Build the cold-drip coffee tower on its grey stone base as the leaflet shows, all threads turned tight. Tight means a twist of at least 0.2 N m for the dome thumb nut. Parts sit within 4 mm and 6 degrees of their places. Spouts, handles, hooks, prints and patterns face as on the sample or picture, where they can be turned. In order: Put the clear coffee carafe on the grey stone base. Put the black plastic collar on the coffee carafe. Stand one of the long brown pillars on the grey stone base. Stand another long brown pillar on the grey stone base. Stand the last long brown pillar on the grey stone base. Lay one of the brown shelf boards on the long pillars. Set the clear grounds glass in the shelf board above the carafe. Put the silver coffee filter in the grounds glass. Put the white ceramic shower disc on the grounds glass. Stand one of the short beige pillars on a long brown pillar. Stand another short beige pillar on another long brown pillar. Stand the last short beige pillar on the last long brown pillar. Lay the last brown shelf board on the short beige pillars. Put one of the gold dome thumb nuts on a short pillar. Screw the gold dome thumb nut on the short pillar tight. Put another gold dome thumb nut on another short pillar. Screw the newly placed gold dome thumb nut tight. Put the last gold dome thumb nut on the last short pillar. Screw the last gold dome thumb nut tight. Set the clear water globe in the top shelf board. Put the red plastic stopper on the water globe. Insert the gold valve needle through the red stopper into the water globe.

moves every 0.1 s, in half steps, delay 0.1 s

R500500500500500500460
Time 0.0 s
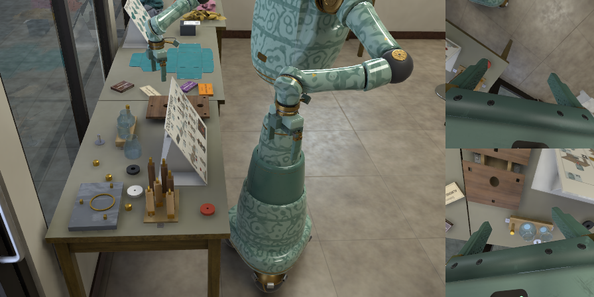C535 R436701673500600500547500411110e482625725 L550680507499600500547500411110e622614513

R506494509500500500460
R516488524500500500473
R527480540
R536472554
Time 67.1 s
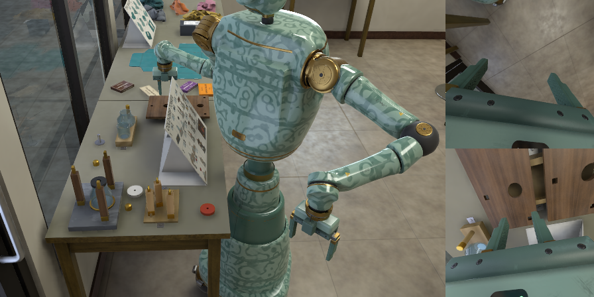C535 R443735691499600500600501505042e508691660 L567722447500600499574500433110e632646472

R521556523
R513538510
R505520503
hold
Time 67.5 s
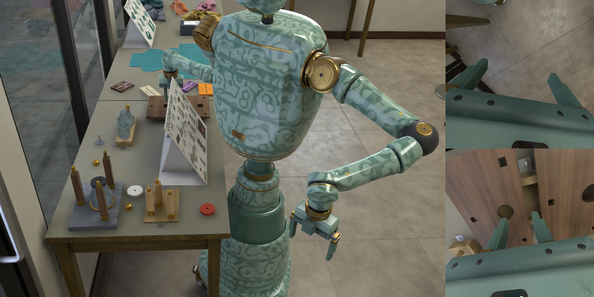C535 R447746696500600500600500505042e508694656 L567722447500600499574500433110e632646472

hold
hold
R500512507
R500524512
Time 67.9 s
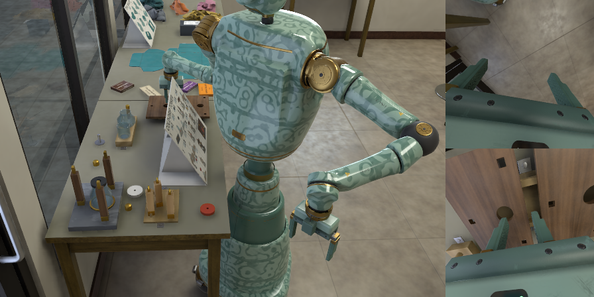C535 R448748697500600500600500505042e507694656 L567722447500600499574500433110e632646472

R499532509
R501536503
R500532500
R500524500
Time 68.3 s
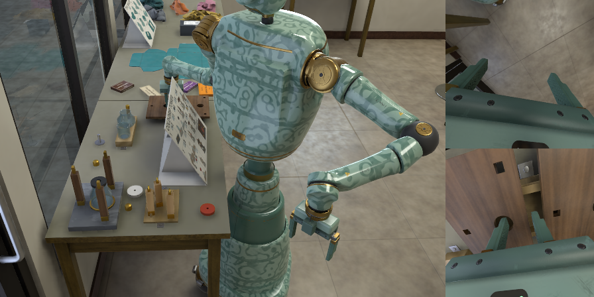C535 R448755698500600500600500505042e506695655 L567722447500600499574500433110e632646472

R500512500
hold
hold
R500500500500498500460
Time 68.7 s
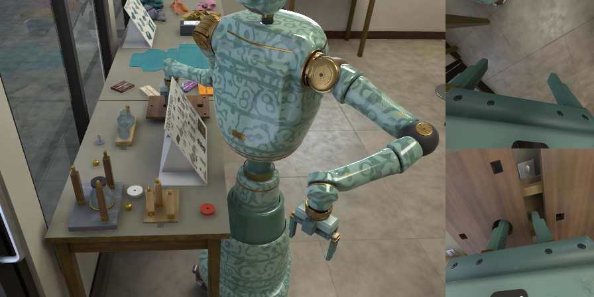C535 R448757698500600500600500505042e505695655 L567722447500600499574500433110e632646472

R500500500500498500460
R502498501500500500471
hold
R500498500
R500492500
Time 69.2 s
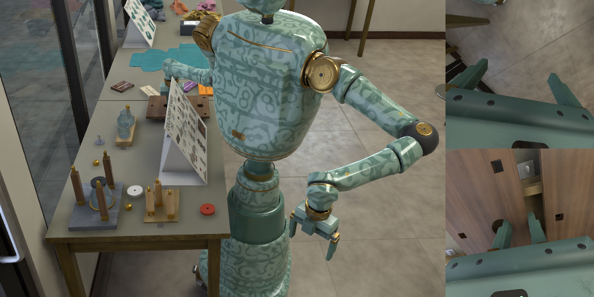C535 R448757698500600500600500505029e506695655 L567722447500600499574500433110e632646472

R500484500e498502499
R500480500
R498482499
R500488500
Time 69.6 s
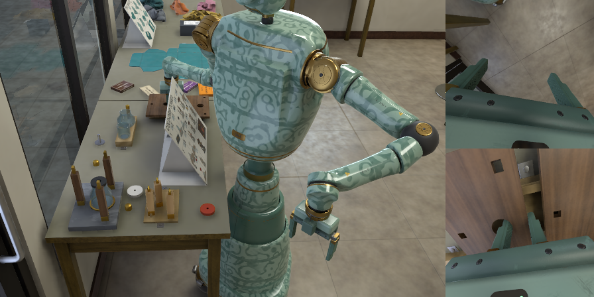C535 R448754698500600500600500505029e506695655 L567722447500600499574500433110e632646472

hold
hold
R500498500
R499490502e510478518 L500492500e500492500
R499476502e522448537 L500478500e500478500
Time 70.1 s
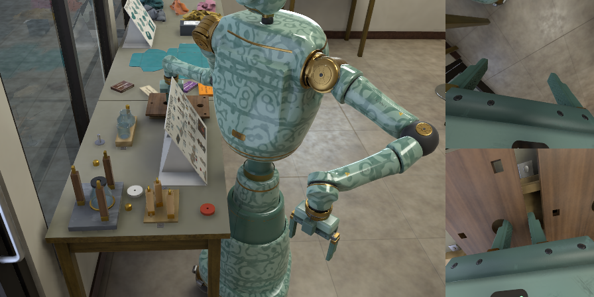C535 R447753698500600500600500505029e507693657 L567721447500600499574500433110e632646472

R500462500e526426546 L500462500e501466503
R500452500e523418547 L502454501e501458503
R500444500e522412549 L500446500e503454502
R500448500e514422539 L500450500e503458502
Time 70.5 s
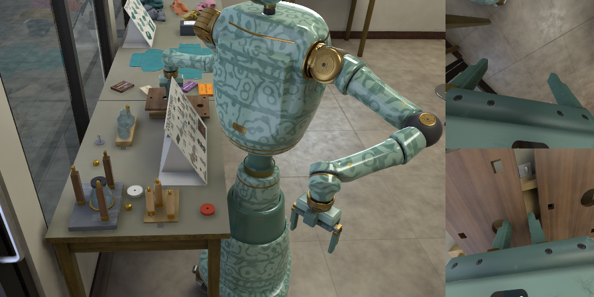C535 R447743698500600500600500505029e512676667 L567711447500600499574500433110e632637473

R500456500e508432529 L500458500e501462503
R500458500e506434525 L500460500e501462503
R498454499e505430526 L500458500e501460503
R500456500e503430525 L500458500e499458502
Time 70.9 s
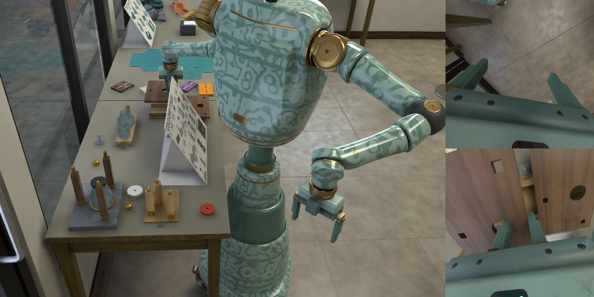C535 R447733698500600500600500505029e513661673 L567701447500600499574500433110e632628473

R502458501e500428526 L500460500e499458502
R500456500e499424528 L501460498e499460502
R500462500e495426527 L501466498e499462502
R500476500e491436525 L500478500e499472502
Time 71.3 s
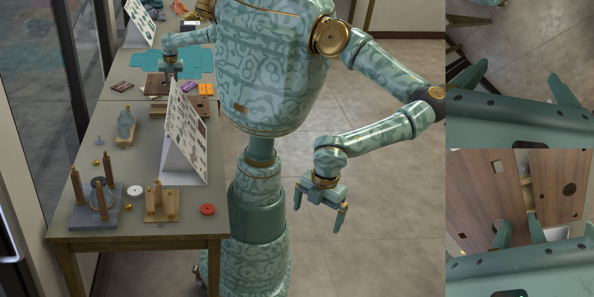C535 R447726698500600500600500505029e513648677 L567694446500600499574500433110e632621473

Re493458519
R500496500
hold
hold
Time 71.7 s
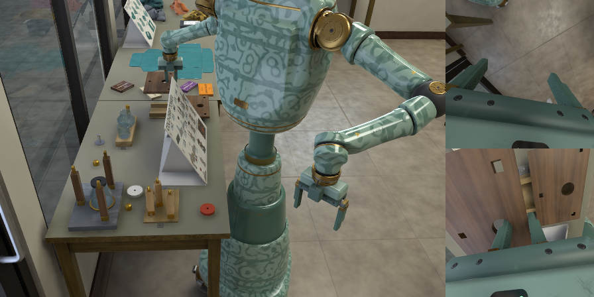C535 R447724698500600500600500505029e511639681 L567692447500600499574500433110e632618473

hold
B499500502
B497498510
B492494523
B487491538
